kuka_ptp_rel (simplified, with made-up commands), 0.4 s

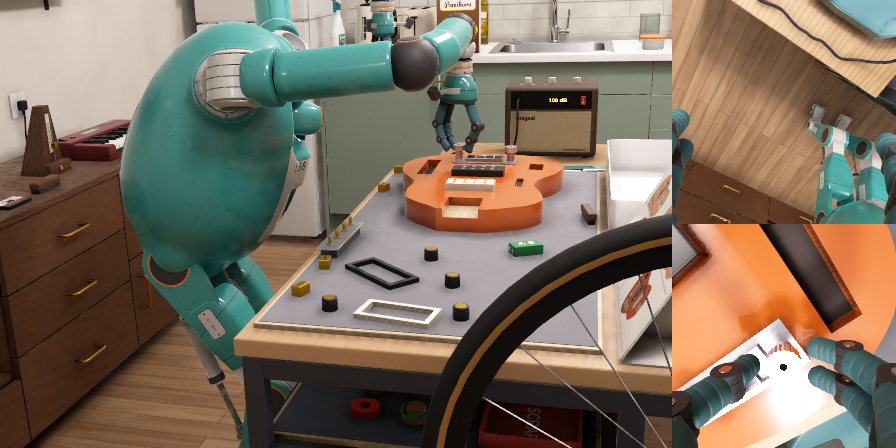R joints 112 33 -69 89 93 -96 -58, 477 29 949, 1 0 -100, -75 66 -1, 33, tips 0 -26 146, 12 24 147, -12 25 146. L joints 74 139 -48 122 -54 85 -57, 289 452 1055, 0 0 -100, 34 -94 0, 126, tips 0 75 145, 12 -74 147, -12 -74 147. Torso joints 421. Base. Camera 468 -1771 1324, -14 95 -29, 99 13 -4

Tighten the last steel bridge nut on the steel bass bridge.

R: PTP_REL {A1 -0.28, A2 -0.27, A3 0.45, A4 0.00, A5 -0.48, A6 -0.60, A7 -50.69}
R: GRIP(21.6)
R: SET_thumb({thumb_x 0.0, thumb_y 6.7, thumb_z 0.0})
R: SET_index({index_x 0.0, index_y -5.1, index_z 0.1})
R: SET_middle({middle_x 0.0, middle_y -5.4, middle_z 0.2})
